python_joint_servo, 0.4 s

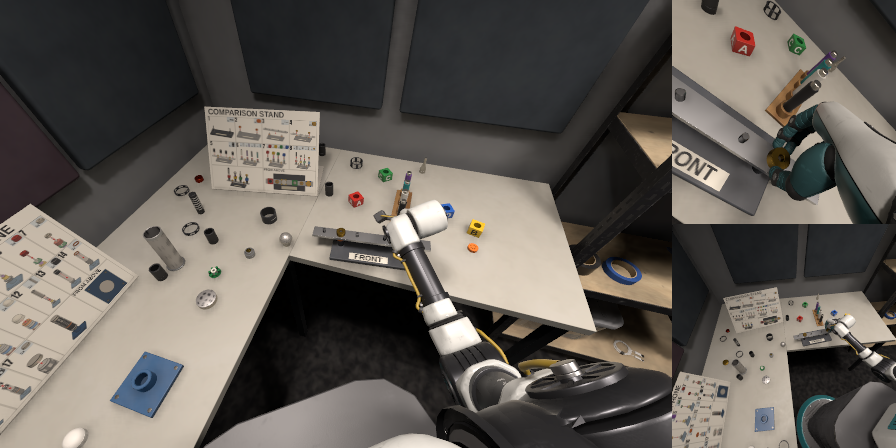R joints 12 18 92 2 -70 27, 504 -378 86, 0 1 -100, 91 -42 -1, 20, tips 14 29 124, 24 63 125, 6 65 125, -10 43 56, -22 42 51. Torso joints 435. Base. Head -18 48. Camera 67 -29 736, 63 -20 -75, -31 -95 0
arm.servo_j([0.208, 0.306, 1.602, 0.035, -1.222, 0.466])
arm.gripper.move(0.020)
arm.move_thumb(0.014, 0.029, 0.124)
arm.move_index(0.024, 0.063, 0.125)
arm.move_middle(0.006, 0.065, 0.125)
arm.move_ring(-0.010, 0.043, 0.056)
arm.move_little(-0.022, 0.042, 0.051)
torso.move(0.435)
base.move(0.000, 0.000, 0.000)
head.move(-0.315, 0.839)

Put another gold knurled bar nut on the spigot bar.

arm.servo_j([0.418, 0.100, 1.280, -0.534, -1.544, 1.319])
arm.gripper.move(0.005)
arm.move_thumb(0.017, 0.045, 0.119)
arm.move_index(0.022, 0.054, 0.122)
arm.move_middle(0.006, 0.056, 0.122)
arm.move_ring(-0.011, 0.043, 0.055)
arm.move_little(-0.021, 0.042, 0.051)
